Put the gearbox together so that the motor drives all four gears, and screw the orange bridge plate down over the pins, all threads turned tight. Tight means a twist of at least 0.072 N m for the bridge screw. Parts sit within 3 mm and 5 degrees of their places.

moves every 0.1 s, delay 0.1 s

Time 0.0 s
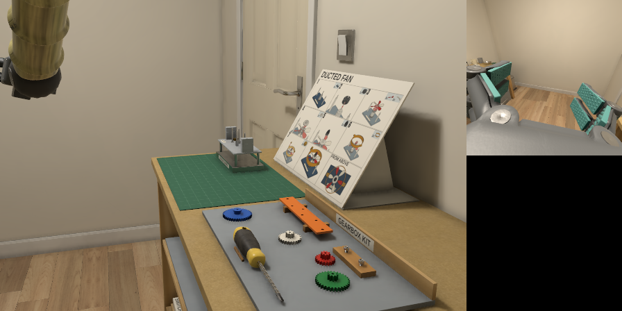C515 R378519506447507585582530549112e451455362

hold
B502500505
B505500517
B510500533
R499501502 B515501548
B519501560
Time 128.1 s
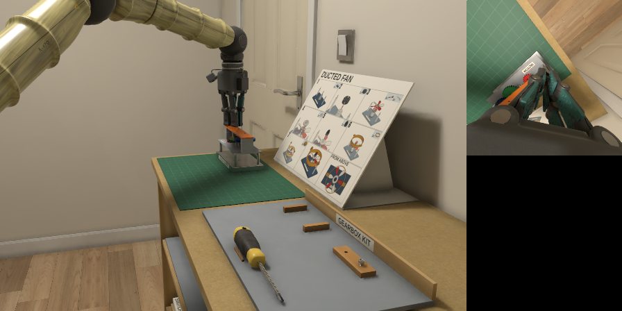C515 R498561586500600501574499567007e423478495

R496500498500556500500
R496500499499556500500
R496500500499554500500
R497500500499544500500
R498500500500531500500
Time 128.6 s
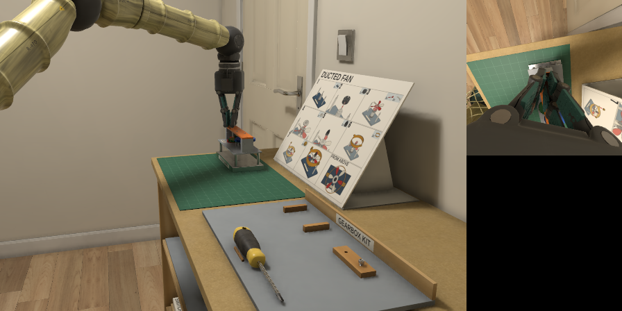C515 R496561586500600500596500473007e414481500

R499500500500517500500
hold
hold
R500500499500500500510
R500500499500500500508
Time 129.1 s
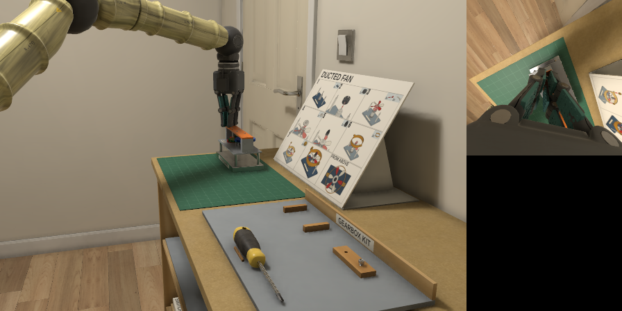C515 R495561586500600500588500453007e412483501

hold
hold
R500500500500500499506
R500497500
R499493500500500500500
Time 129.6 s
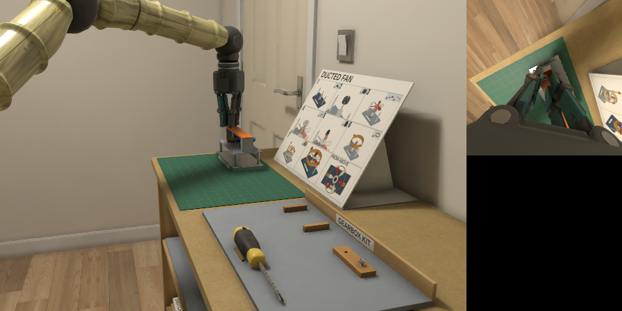C515 R495561585501600500588499453019e411483501

R500488500
R500487500
R500489500
R500493500
hold
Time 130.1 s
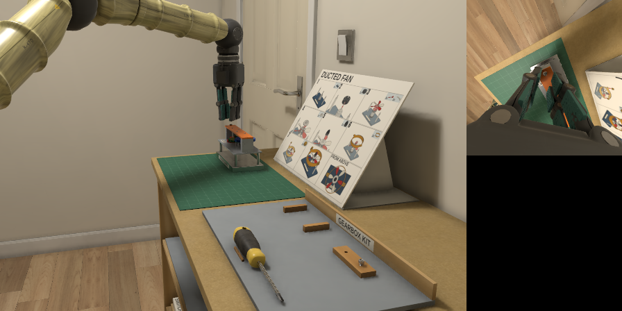C515 R495556586501600500588499453021e412481500

hold
hold
R501498494501499500506
R503495486502497500500
R507491474506494499500
R511489464511492497500
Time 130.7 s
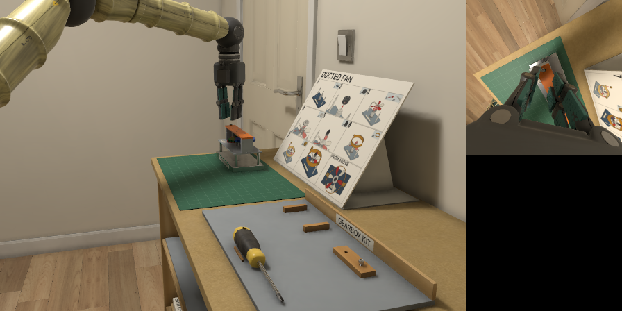C515 R496554583501600501589500455028e411478498

R513488456517489495500
R514489451520487494500
R516491448521487491500
R516493448519487489500
R515494448516487487500
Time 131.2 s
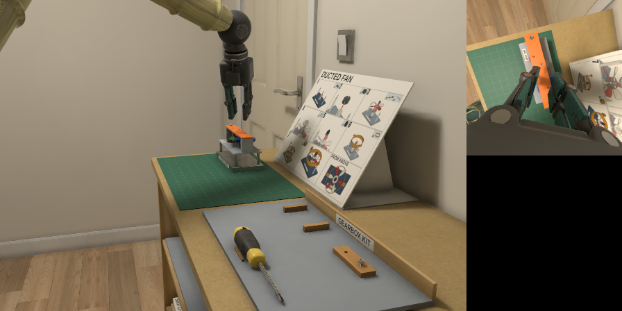C515 R504549559507594533597501474027e409450475

R515494449514488485500e525464430
R516495449509489482500e519472437
R516496448504490480500e520478438
R516497448498491479500e514482445
R516499447493492479500e504487459
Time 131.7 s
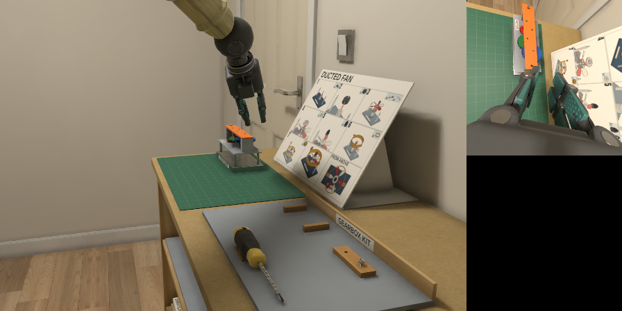C515 R512547532524580555597475494027e421431438

R516502448488492480500
R516503448484493481500
R517505447481493482500
R517506447479493483500
R517507447478494485500
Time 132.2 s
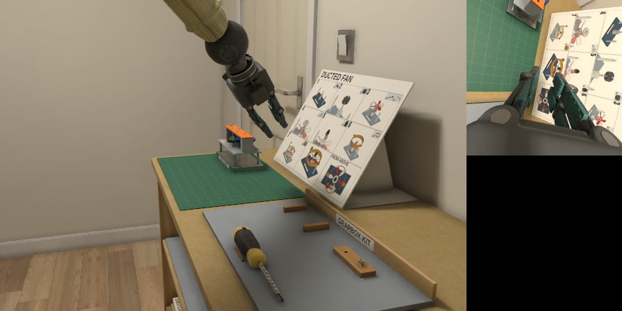C515 R521548503545578543581444517027e418426425

R517507448477494487500
R516505448476493490500
R516504447475493492500
R517504446475493496500
R516506447476493501500
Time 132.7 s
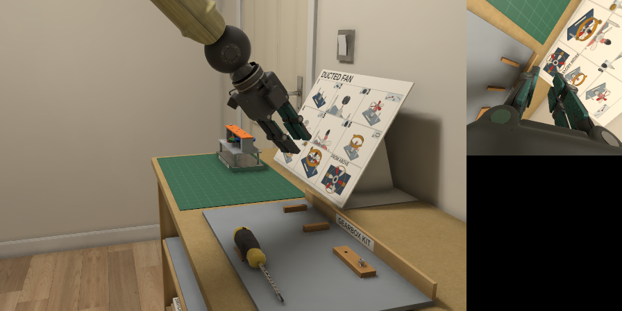C515 R529551474558579518563442552027e408427437

R516508447478492506500
R516510448481491510500
R516512448485490514500
R516515448488488516500
R515516448492488518500
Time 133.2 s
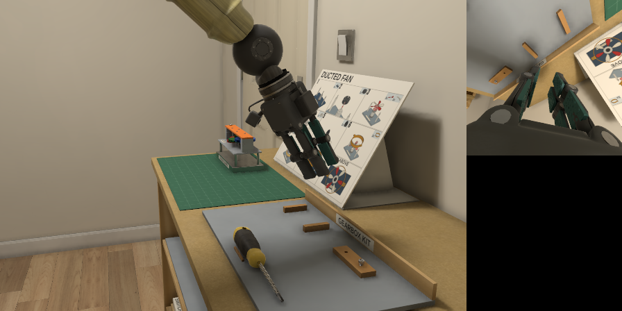C515 R537557446546589498556473578027e416430439

R514517450495488519500
R513518452498488519500
R512519455500489518500
R511519460501490515500
R509517467501492511500
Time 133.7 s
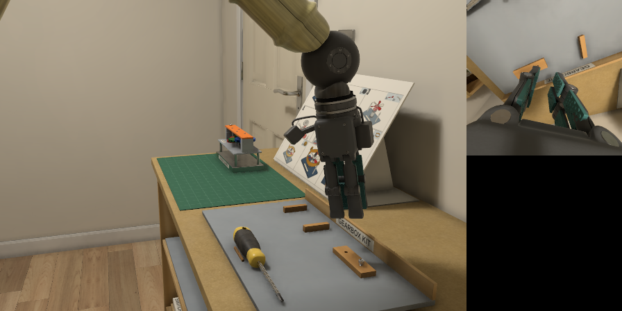C515 R544566419513599498541496591027e443434412

R507514474501494507500
R505510480501496504500
R503507487500497502500e510506485
R502504492
hold
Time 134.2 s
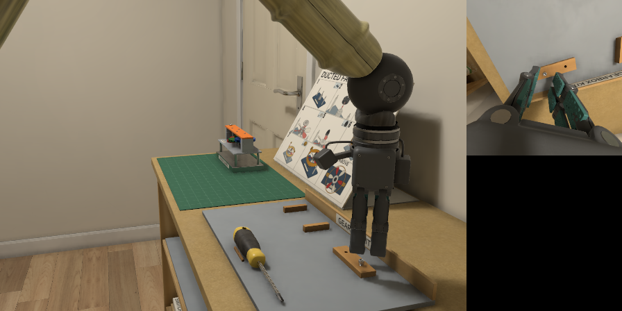C515 R548574405500600501531499595027e455439397

hold
hold
R499500500
hold
hold
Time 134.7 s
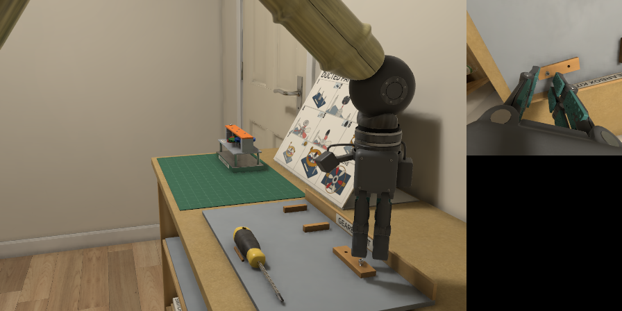C515 R548574404500600500531500595027e456440396

hold
R500505501500500500490
R500510502
R500514503500499500500
R500514503
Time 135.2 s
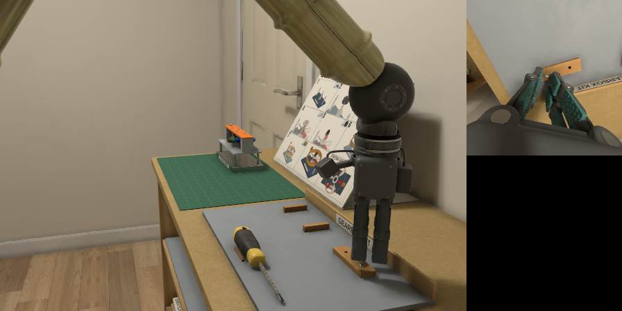C515 R549578405500600500531500595017e457441396

R499510501
R499506500
R499503500
hold
hold
R499501500
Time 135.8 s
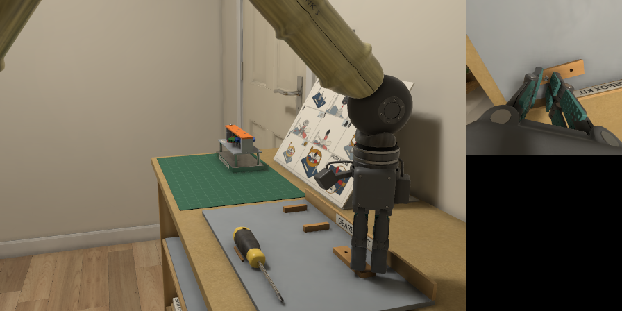C515 R548581405500600500530500595017e459442397

R499499500
R498498500
R498497500
R499497500
hold
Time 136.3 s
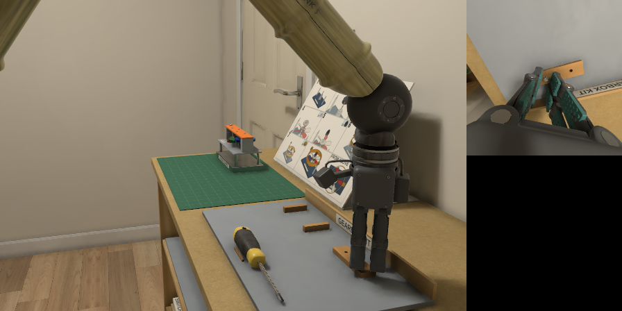C515 R548580405500600500530500595017e459442397

R500499500500500500482
hold
hold
hold
hold
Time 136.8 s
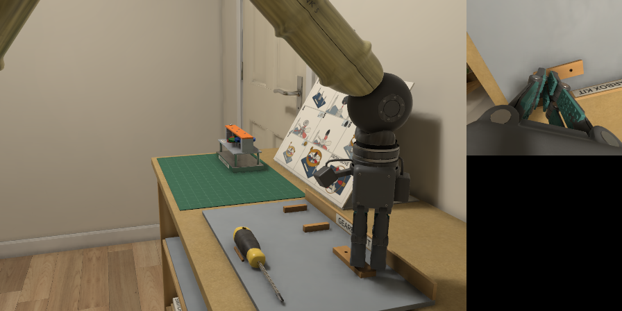C515 R548580405500600500530500595007e459442397

R499495500
R499489500
R499484500
R499483501
R500486500
R500491500e496497507
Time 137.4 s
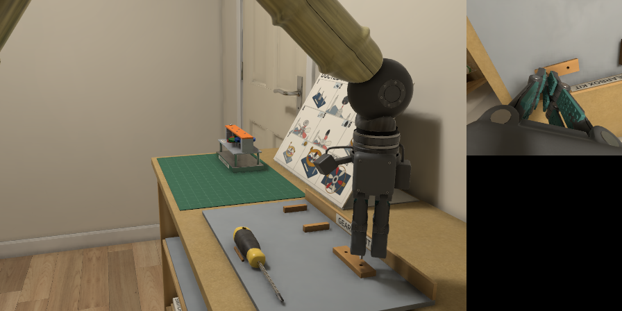C515 R548575405500600501530499595007e455440396

R500496500e498499508
hold
R499499500
hold
R499499501
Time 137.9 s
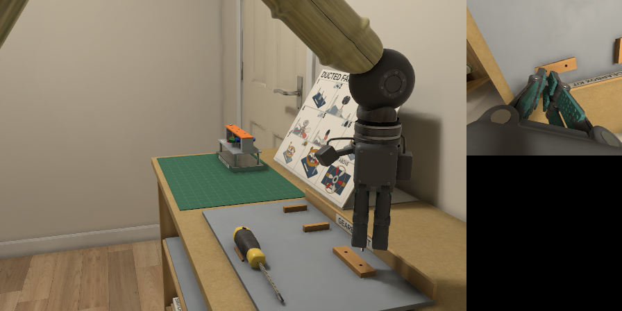C515 R548572405500600500530500595007e454439399

R497496506500497499500
R495491512500493498500
R492484522500487493500e479488511
R489480532501480488500e469482512
R487480538500476483500e465480503
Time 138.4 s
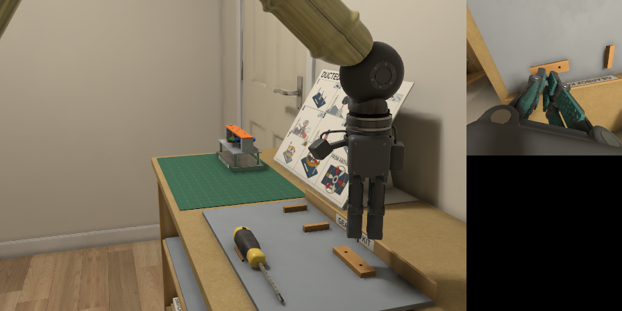C515 R547569410505600501520498598007e450436400

R486481539500474481500e465481493
R487484539499472480500
R487487539498472480500
R487489540497472481500
R486489541495472481500
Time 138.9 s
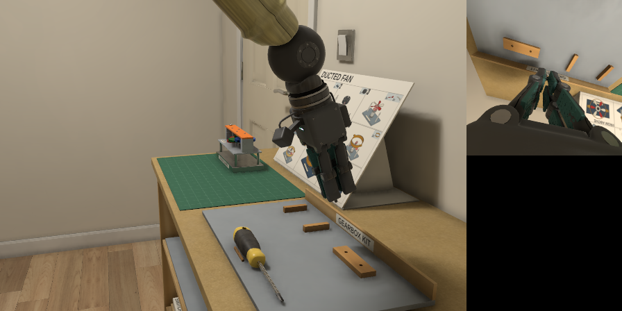C515 R540560431536593509471502596007e432427400

R486489541493471483500
R485489543492470485500
R485490543490470487500
R485491543488470489500
R484493545487470491500
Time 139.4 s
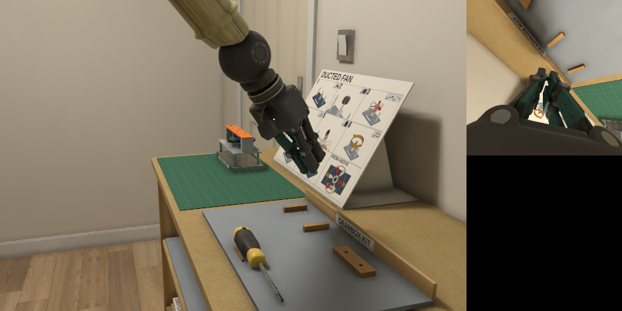C515 R533554454554581522430529565007e422424405

R484493545486470492500
R485495543486470492500
R484496544486470492500
R484497544486470492500
R484498544487470491500
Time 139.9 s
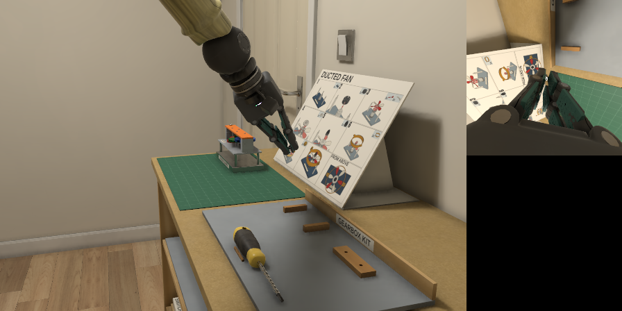C515 R524551478552580531415552508007e422424408

R484500543487470491500
R484500544487470491500
R484499544486470493500
R484500543484470496500
R485499542483470500500
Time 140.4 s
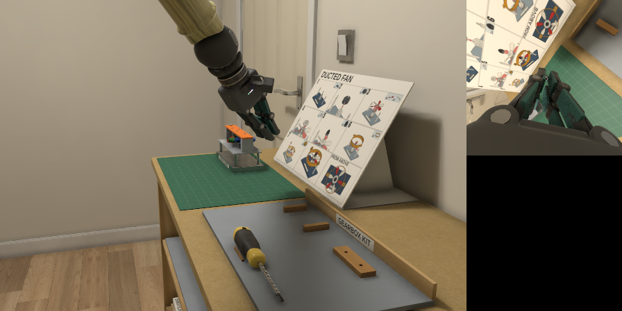C515 R515551502545581537436558449007e430427409

R486499541483471503500
R486500539484471505500
R485501539484471506500
R485502538484472508500
R485503536485474509500
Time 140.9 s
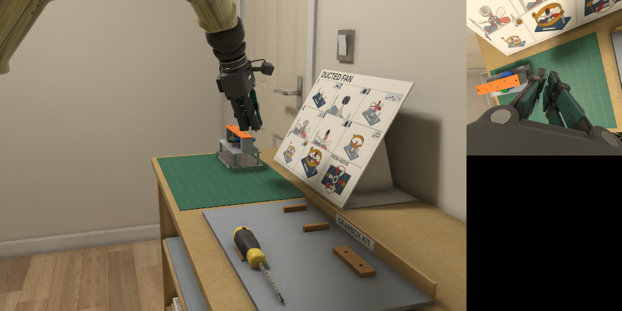C515 R507551524522594528475533409007e462445405

R487504533488476509500
R488504529491479507500
R490504525493483505500
R491505521495487504500
R493504515498491502500
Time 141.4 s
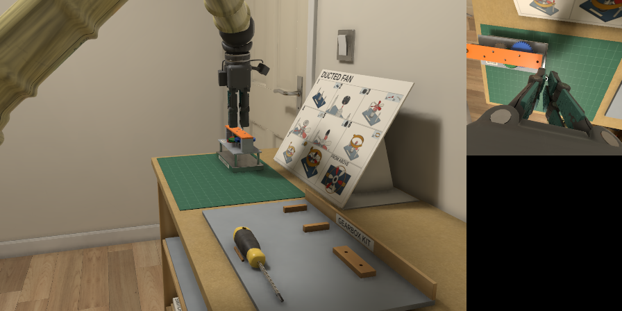C515 R501553541500599511513511401007e474460422

R496503509500495501500
R498501504
hold
hold
hold
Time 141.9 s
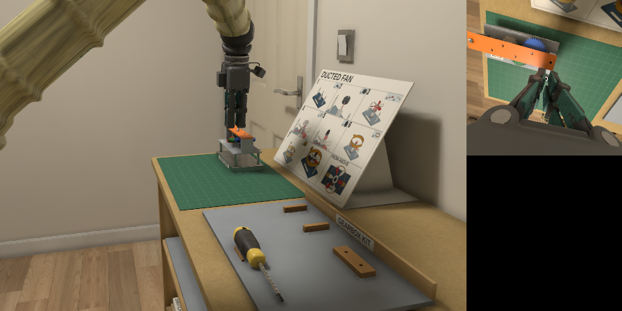C515 R499554546497600509521509403007e475463428

hold
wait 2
R504502501500500499500
R508504502
R510506503
R510505503
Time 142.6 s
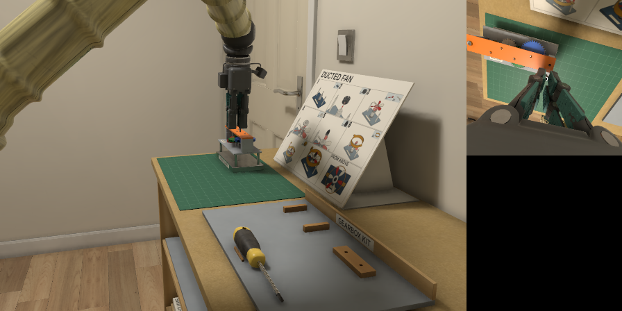C515 R501555546498600509521509403007e475464428

R507504503
R503502502
R501500501
hold
hold
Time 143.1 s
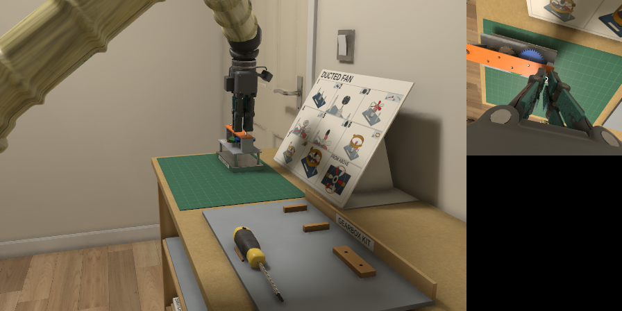C515 R504557547498600509521509403007e476466430

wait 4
R500502499
R501503499499499500500
R501504499
R500504500
R499504500
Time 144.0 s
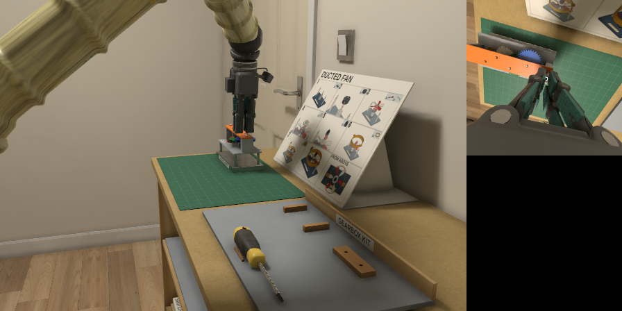C515 R505558547497600508522508403007e477466430

R499504500
hold
hold
hold
R500501500498500499500
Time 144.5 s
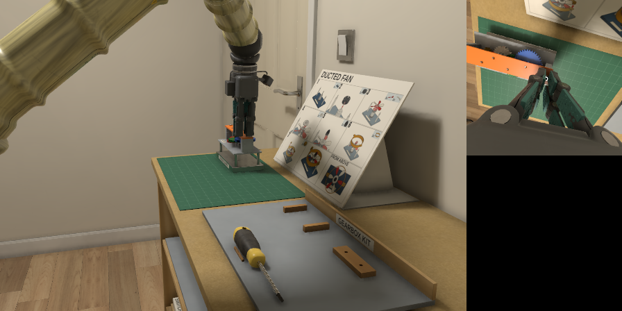C515 R505560547498600508522508403007e477467431

R500503501496500498500
R499503501494501498500
R499503500494501498500
R499502500
hold
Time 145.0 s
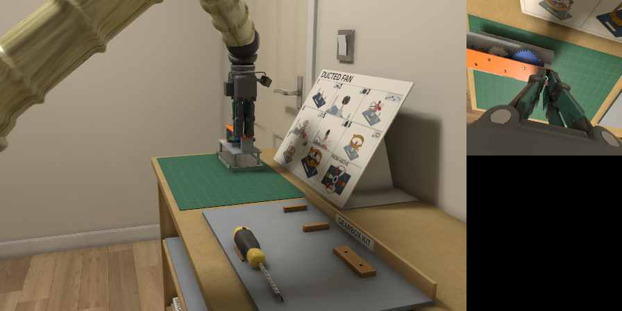C515 R505561547501600500521500402007e474466436

hold
R500501501499516500500
R500500502500533500500
R500500503500545500500
R501500504500551500500
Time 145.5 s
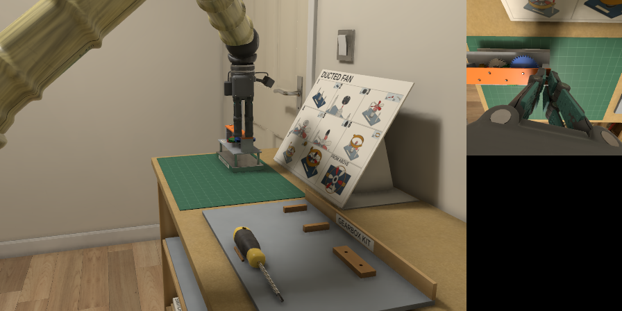C515 R505561548501600500490500401007e471464438

R501500504500555500500
R502500503500556500500
R503500503499555500500e478492519
R503500502499555500500
R504500501500555500500
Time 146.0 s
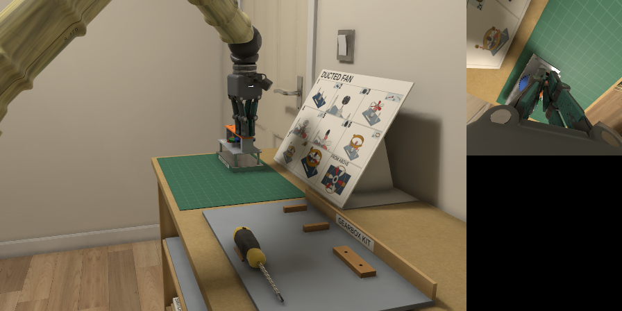C515 R506561550500600499410500457007e459458448

R504500500500555500500
R504500499499555500500
R504500498499555500500
R503500498500556500500
R503500497500555500500
